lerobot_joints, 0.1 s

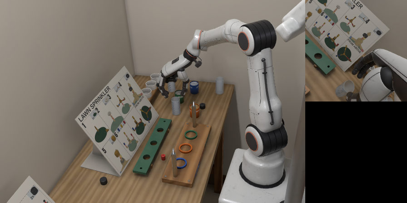R joints 45 10 109 27 60 -103, 517 -283 121, 0 0 -100, 96 29 0, 55, tips 21 29 176, 34 105 178, 9 104 178, -14 57 94, -31 55 84. Torso joints 431. Base. Camera -20 1006 1046, 37 -73 -57, -91 -39 -9
{"j1.pos": 45.4, "j2.pos": 9.6, "j3.pos": 108.6, "j4.pos": 26.8, "j5.pos": 59.8, "j6.pos": -103.0, "grip.pos": 40, "thumb_x.pos": 21.4, "thumb_y.pos": 28.6, "thumb_z.pos": 176.2, "index_x.pos": 33.7, "index_y.pos": 104.9, "index_z.pos": 178.0, "middle_x.pos": 8.7, "middle_y.pos": 104.5, "middle_z.pos": 177.7, "ring_x.pos": -14.0, "ring_y.pos": 56.8, "ring_z.pos": 93.6, "little_x.pos": -30.6, "little_y.pos": 55.0, "little_z.pos": 84.2, "t1.pos": 430.7, "forward.pos": 0.0, "left.pos": 0.0, "turn_left.pos": 0.0}

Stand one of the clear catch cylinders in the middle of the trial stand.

{"j1.pos": 45.4, "j2.pos": 9.8, "j3.pos": 109.0, "j4.pos": 27.2, "j5.pos": 59.3, "j6.pos": -103.2, "grip.pos": 40, "thumb_x.pos": 21.6, "thumb_y.pos": 28.9, "thumb_z.pos": 176.7, "index_x.pos": 33.8, "index_y.pos": 105.1, "index_z.pos": 178.0, "middle_x.pos": 8.6, "middle_y.pos": 104.7, "middle_z.pos": 177.7, "ring_x.pos": -13.3, "ring_y.pos": 57.1, "ring_z.pos": 93.8, "little_x.pos": -30.3, "little_y.pos": 55.0, "little_z.pos": 84.2, "t1.pos": 430.6, "forward.pos": 0.0, "left.pos": 0.0, "turn_left.pos": 0.0}
